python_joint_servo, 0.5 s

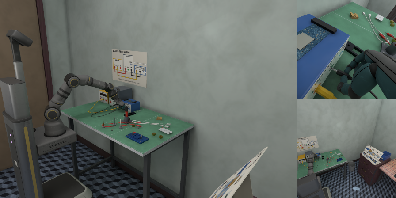R joints 27 27 19 89 -42 49 113, 573 -162 22, 38 19 -91, -2 -98 -21, 1, tips 14 29 90, 15 46 92, 5 38 52. Torso joints 369. Base. Camera -548 -1439 649, 71 63 -30, 67 -75 2
arm.servo_j([0.463, 0.479, 0.327, 1.547, -0.736, 0.854, 1.974])
arm.gripper.move(0.001)
arm.move_thumb(0.014, 0.029, 0.090)
arm.move_index(0.015, 0.046, 0.092)
arm.move_middle(0.005, 0.038, 0.052)
torso.move(0.369)
base.move(0.000, 0.000, 0.000)

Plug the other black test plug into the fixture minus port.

arm.servo_j([0.460, 0.488, 0.327, 1.533, -0.737, 0.856, 1.973])
arm.gripper.move(0.000)
arm.move_thumb(0.017, 0.041, 0.084)
arm.move_index(0.018, 0.035, 0.084)
